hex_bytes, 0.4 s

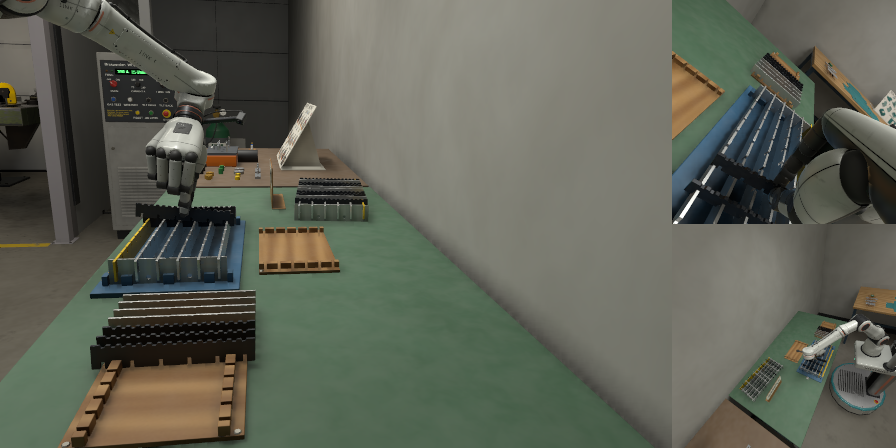R -318 257 1045, -10 99 -10, 7 -9 -99, 0, tips 21 56 175, 23 76 178, 9 64 89, -14 61 79, -31 60 72. Base. Camera 344, 1 26 96, 100 -2 0

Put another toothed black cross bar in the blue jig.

80E7F283A80384A80CFFF800800800800800800800800800800800800800800800800800800
